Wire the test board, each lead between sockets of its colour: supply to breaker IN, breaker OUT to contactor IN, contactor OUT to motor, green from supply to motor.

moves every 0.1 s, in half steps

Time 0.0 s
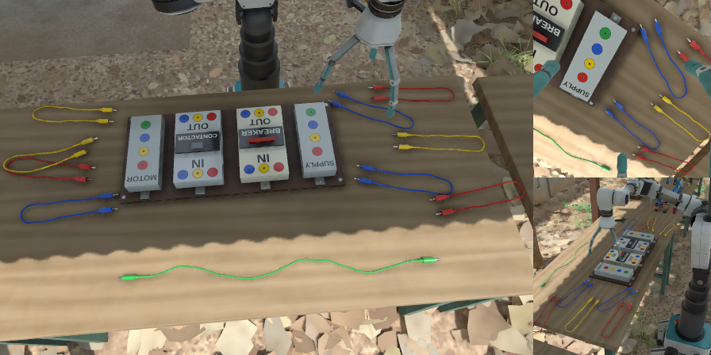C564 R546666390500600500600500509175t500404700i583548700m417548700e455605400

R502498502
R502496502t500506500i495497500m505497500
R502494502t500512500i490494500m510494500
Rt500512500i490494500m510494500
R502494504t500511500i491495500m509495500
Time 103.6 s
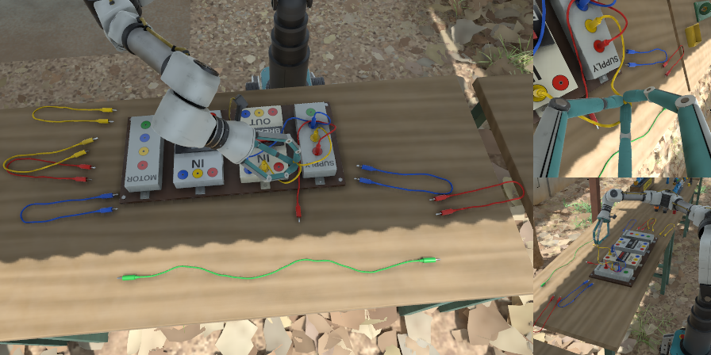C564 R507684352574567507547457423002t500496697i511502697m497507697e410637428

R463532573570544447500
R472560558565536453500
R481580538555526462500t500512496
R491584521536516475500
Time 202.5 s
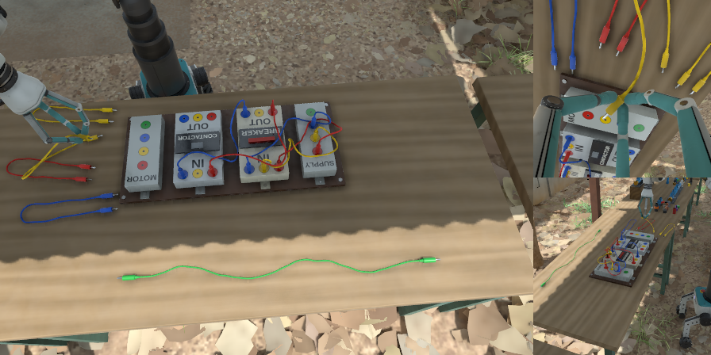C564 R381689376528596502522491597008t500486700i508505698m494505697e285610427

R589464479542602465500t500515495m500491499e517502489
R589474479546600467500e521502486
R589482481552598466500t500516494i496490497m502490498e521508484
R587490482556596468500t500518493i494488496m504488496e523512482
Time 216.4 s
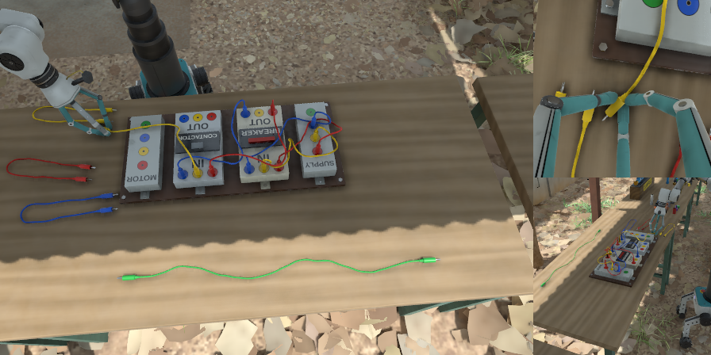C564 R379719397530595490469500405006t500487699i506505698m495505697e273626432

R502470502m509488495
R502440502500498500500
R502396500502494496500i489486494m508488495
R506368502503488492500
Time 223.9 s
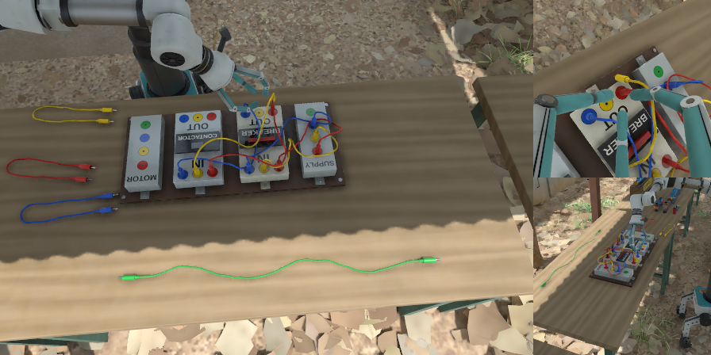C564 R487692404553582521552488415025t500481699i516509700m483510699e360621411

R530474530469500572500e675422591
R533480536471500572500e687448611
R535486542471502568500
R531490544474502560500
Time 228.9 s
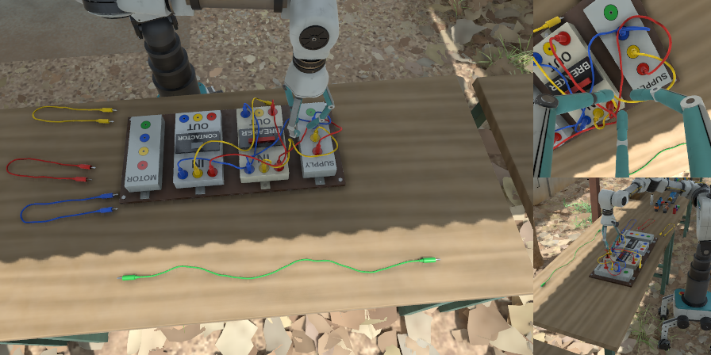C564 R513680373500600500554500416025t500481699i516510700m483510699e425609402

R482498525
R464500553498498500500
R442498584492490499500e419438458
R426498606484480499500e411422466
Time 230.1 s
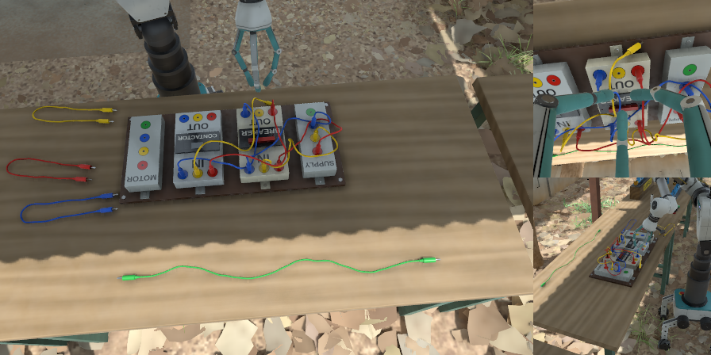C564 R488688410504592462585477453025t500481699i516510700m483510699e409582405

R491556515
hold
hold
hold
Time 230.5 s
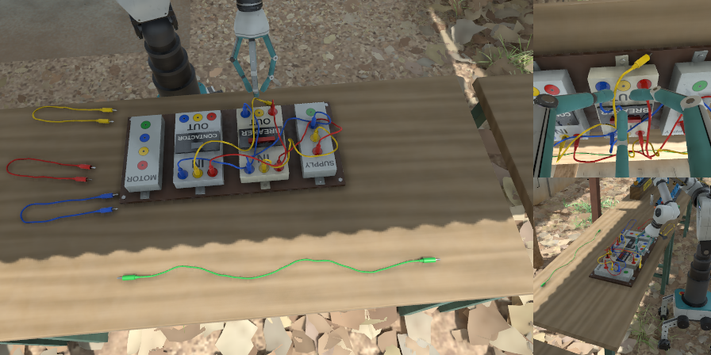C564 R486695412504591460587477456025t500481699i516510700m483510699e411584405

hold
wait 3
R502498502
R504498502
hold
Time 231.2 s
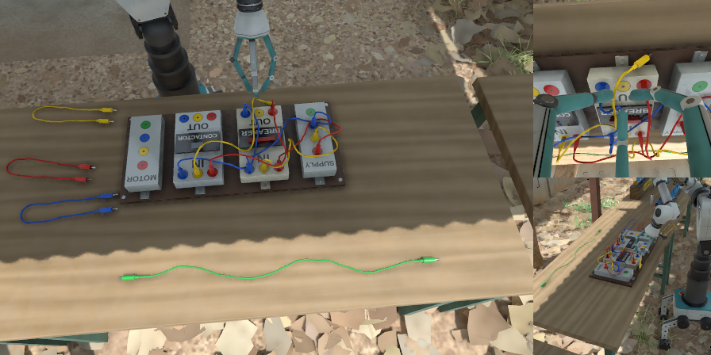C564 R487695412504591460587477456025t500481699i516510700m483510699e412585405

hold
hold
hold
R500512502i499499500
R498528504t500505499i493496498m506496498
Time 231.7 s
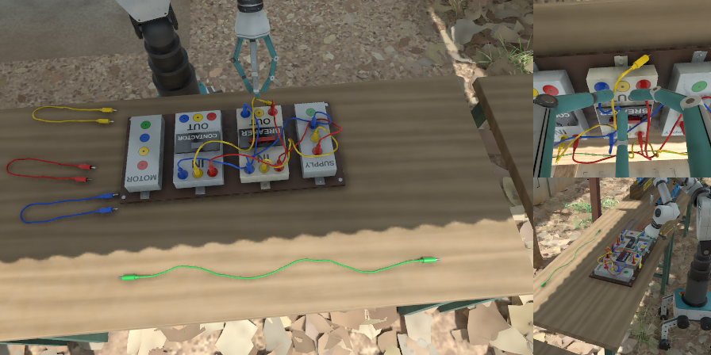C564 R487695412504591460587477456025t500481699i516509700m484510699e412585405

R498546504t500501500i499499500m502499500
R500554504t500503499i495497498m505497499e520522499
R500554502t500499501i503502501m498501501
R500548502498498498500
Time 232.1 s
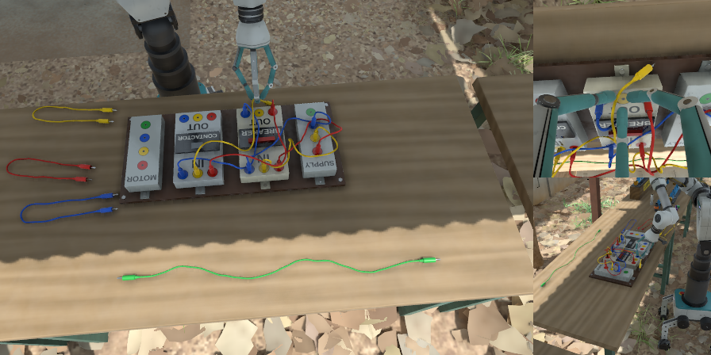C564 R487702412504591460587477456017t500484699i512507698m488507699e415588405

R500540502i503502501
R500530502
R500518502500500500500
hold
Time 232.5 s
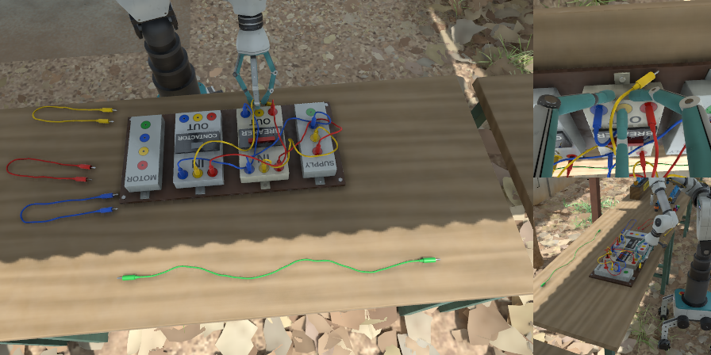C564 R487708412504591459587477457021t500483700i515509699m485508699e417590405

hold
R500500502t500503500i498499500m502499500
Rt500505500i496498500m504498500
Rt500505500
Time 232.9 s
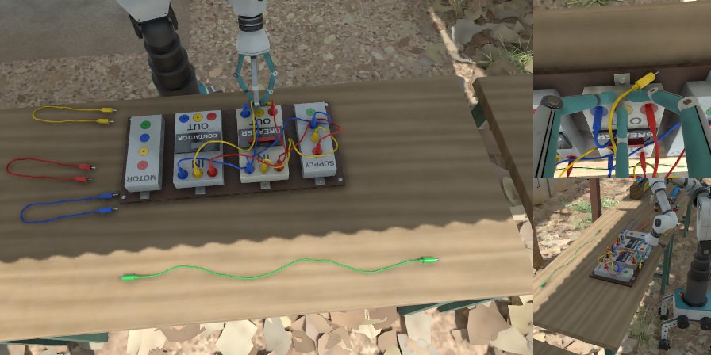C564 R487708412504591459587477457015t500486700i512507699m488507699e417591404

Rt500505500i496497500m504498500
Rt500505500i496497500m504498500
Rt500506500i496497500m504498500
Rt500506500i496497500m504498500
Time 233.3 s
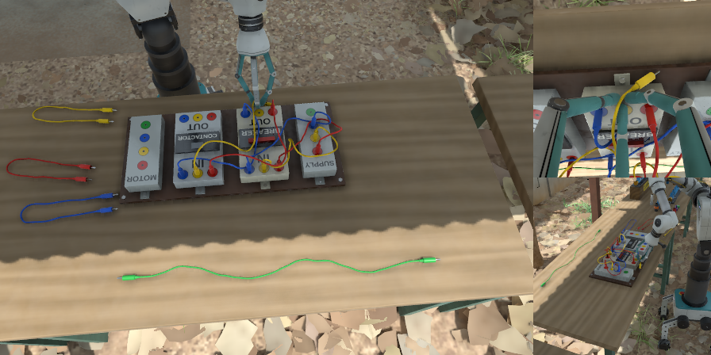C564 R487708412504591459587477457006t500491700i509506700m492505699e417591404

Rt500506499i495497499m504498500
Rt500506499i494496499m504497500
Rt500506499m504497500
Rt500506499i495496499m505497499
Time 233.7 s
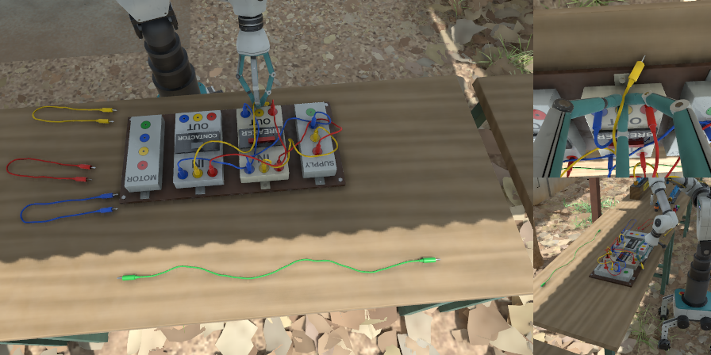C564 R487708412504591459587477457000t500495700i506505701m495504700e417591404

Rt500506499i494495499m506496499
hold
Ri493495499m506495499
Rt500508497i492494496m507494497
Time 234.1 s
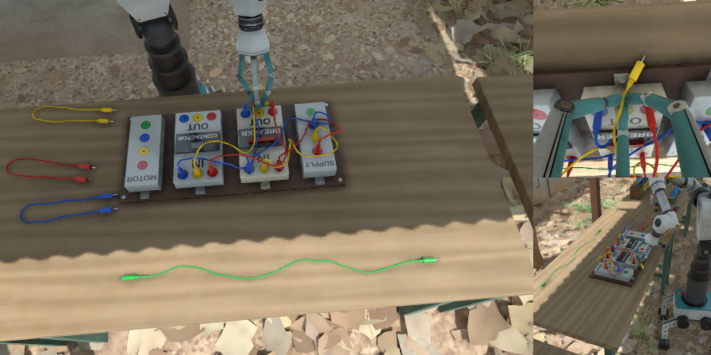C564 R487708412504591459587477457000t500495701i506504702m496504701e417591404

Rt500514494i485490492m515490492
Rt500520491i478486488m522486488
Rt500518493i480487490m519487490
Rt500513495i486490493m513491494
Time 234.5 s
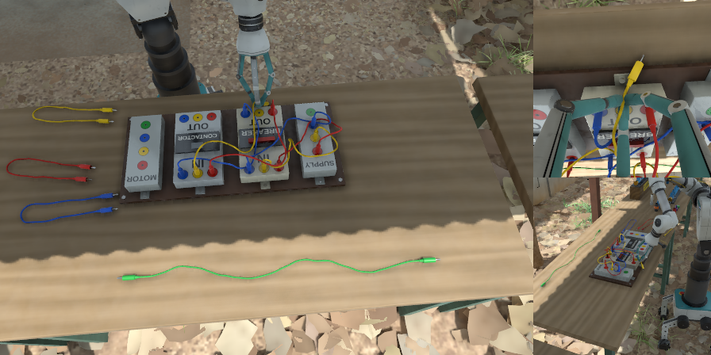C564 R487708412504591459587477457000t500497700i505504701m497504700e417591404

Rt500511496i488492495m511492495
hold
hold
R500470502
R500442502
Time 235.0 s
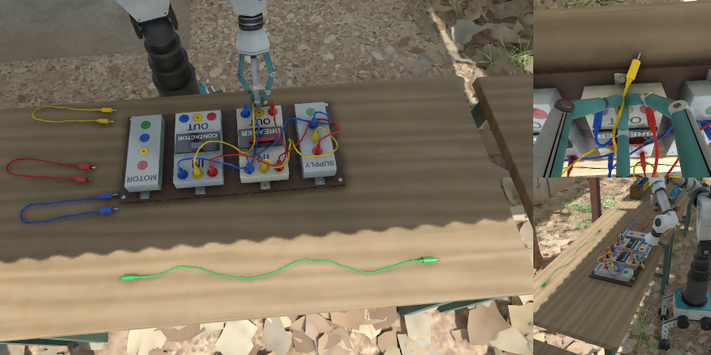C564 R487707412504591459587477457000t500496700i505504701m496504701e417591404

R500414502
R500400502e462454505
R500396502i487491494e463452509
R502392498t500512496m512491494e461452509
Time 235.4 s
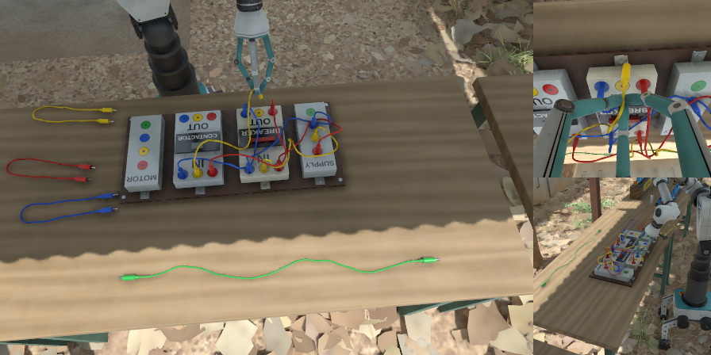C564 R487693412504591459587477457000t500496700i505504701m496504701e412584405

R505394492m513491494e464460507
R509396481i486491494e466468502
R515406465t500513495i486490493e470478498
R524416450i485490493m514490493e475488494
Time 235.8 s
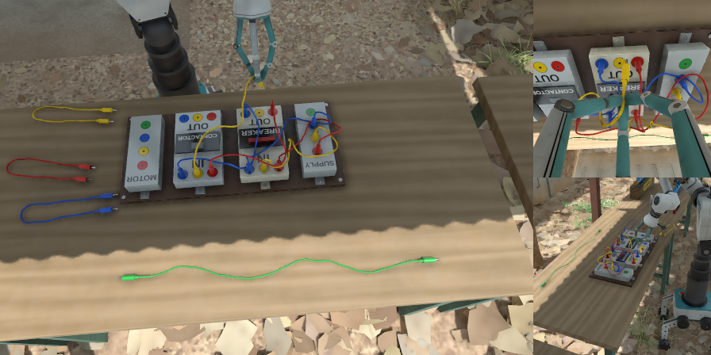C564 R488677408504591459587477457000t500497701i505504701m496504701e406578406

R531434434e487500491
R536450421500502500500m515490493e495510486
R540468413t500514495i484489493e503520484
R541482409i484489492e507526481
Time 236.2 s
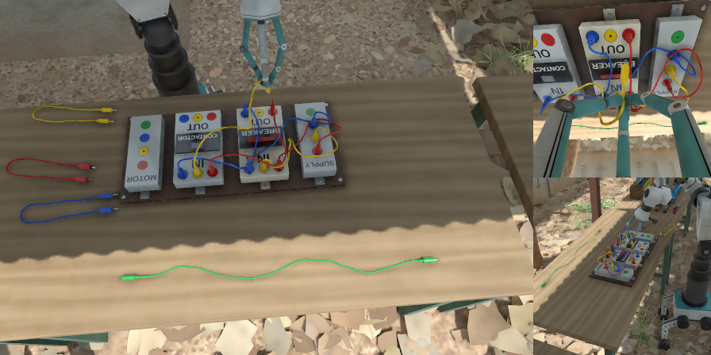C564 R493670396504592460587477456000t500497701i505504701m497504701e404579404

R539490405t500514494i484489492m515489492e513532481
R537494403t500515494i483489492e515534481
R533496401m516488492e512536479
R529498400i482488492e512536479
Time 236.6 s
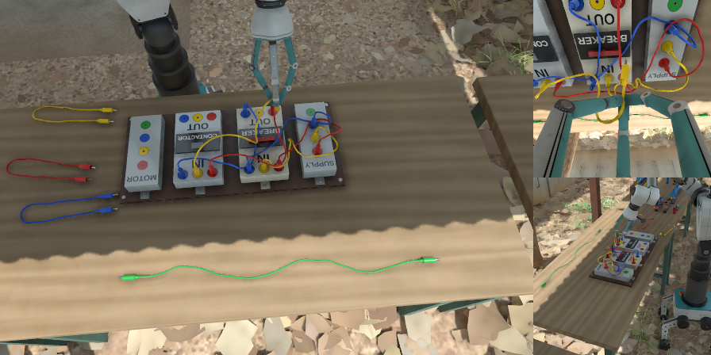C564 R499669381504592460587477456000t500497700i505504701m497504700e406584402

R523498400i482488491m517488492e511536479
R519498398t500516494e509534481
R513498399i481488491e509536479
R508498397t500516493i481487491m518487491e507536479
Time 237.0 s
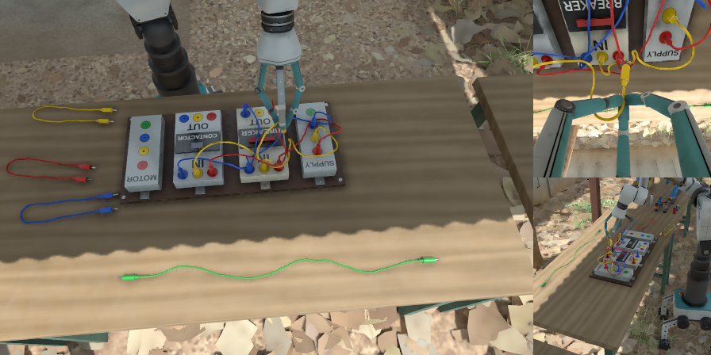C564 R501669367504592460587477456000t500497700i505504701m497504701e407589399

R503498398e503534480
R498498396t500517493i480487490e505536480
R494498396m519487490e503536480
R492500396m520487490e505538482
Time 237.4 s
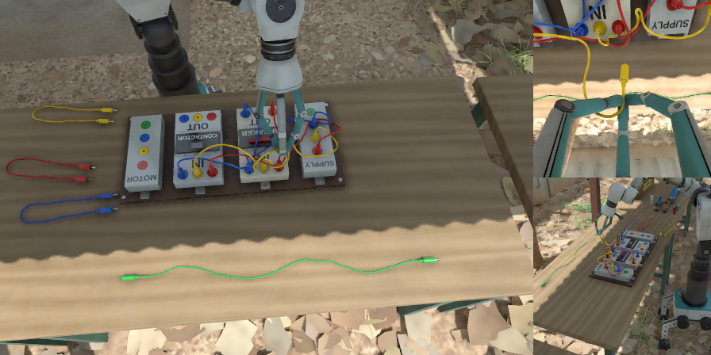C564 R501669349504592460587477456000t500497700i505504701m497504700e408594396

R490502396t500518493i479486490e507538483
R489506399i479486489
R489516401t500518492i478486489m521486489
R489530407t500519492
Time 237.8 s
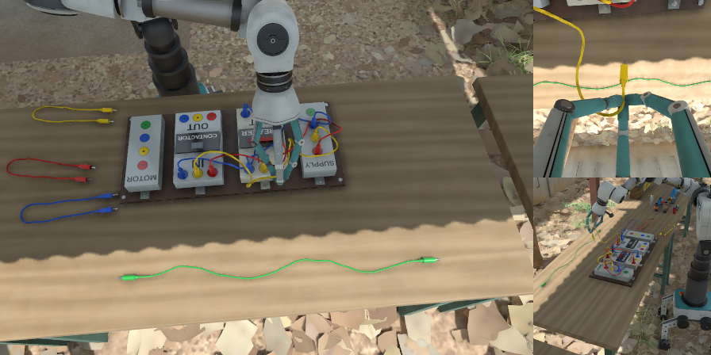C564 R499670335504592460587477456000t500497700i505504701m497504700e409599393

R492546414i478485489
R493562426m522486489
R494578444e521562488
R497590460e513562489
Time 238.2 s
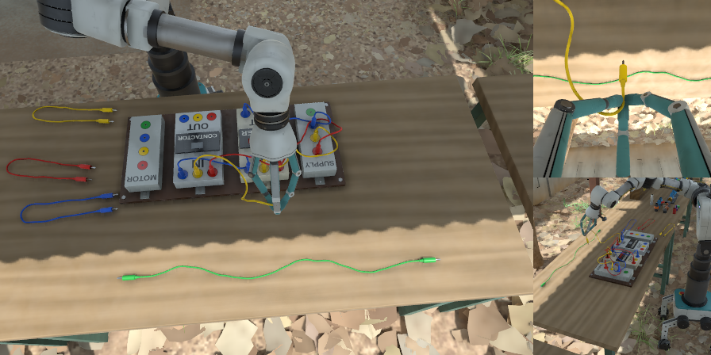C564 R498679322504592460587477456000t500497700i505504701m497504700e411608391

R498596476e511558489
R499600488e511556489
R500602496
R500604502
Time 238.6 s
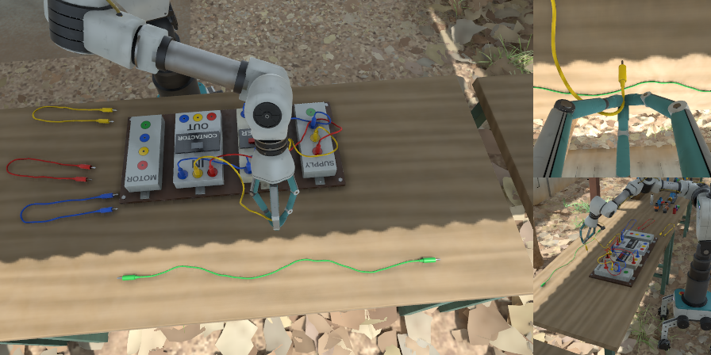C564 R498696319504591460587477456000t500497700i505504701m497504700e412616389

R500604502
R500604504
R500594504e514556499
R500584504
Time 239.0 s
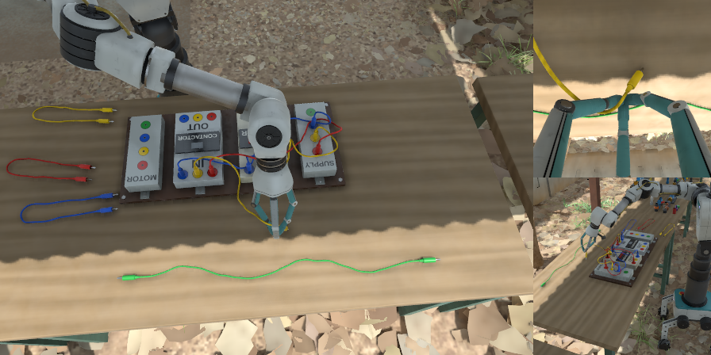C564 R498712319504591460587477456000t500497700i505504701m497504700e413625388

R500556504
hold
R500512504
hold
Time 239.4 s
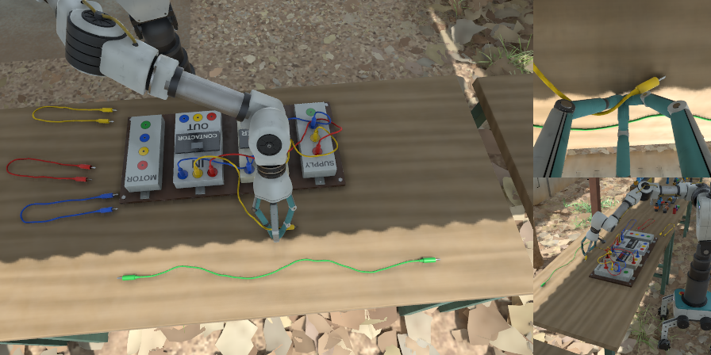C564 R498717319504591459587477456000t500497700i505504701m497504700e414628388

hold
hold
hold
R500498504500498500500t500518492i478486489m521486489
R500492504t500506495i489493493m510492493
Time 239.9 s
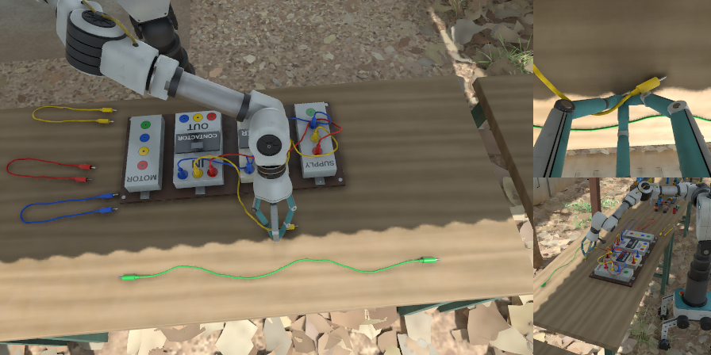C564 R498718319504591460587477456000t500497700i505504701m497504700e414628388

R500470502t500487499i508503498m491503498
R500442502t500476500i519510499m480510499
R500416502t500477501i520511501m480511501
R500404502
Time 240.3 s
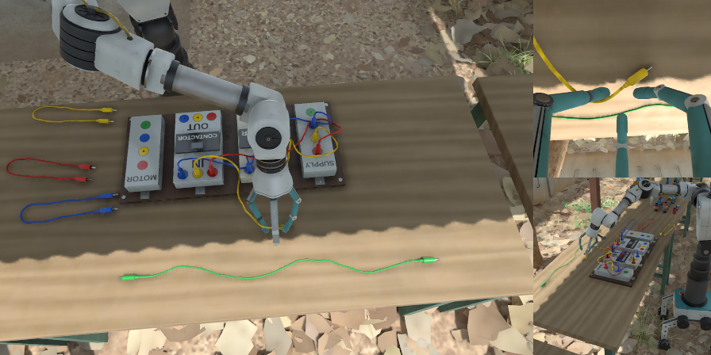C564 R498710319504591459587477457040t500473700i523513700m478513699e413625387

R500408504e501458508
R500420504e505462510
R500444504500500502500
hold
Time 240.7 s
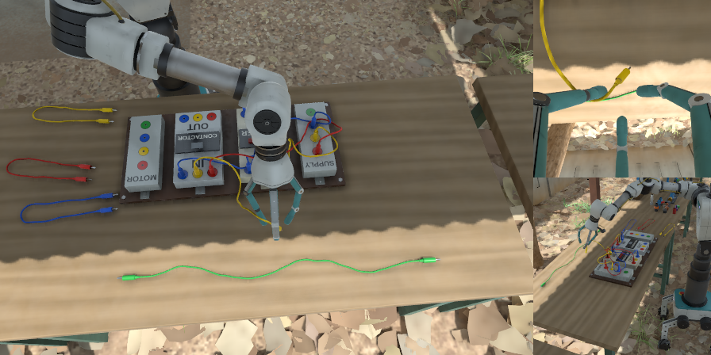C564 R498698319504591460587477457045t500471700i525514700m475514699e412618388

hold
hold
hold
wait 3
R498498502
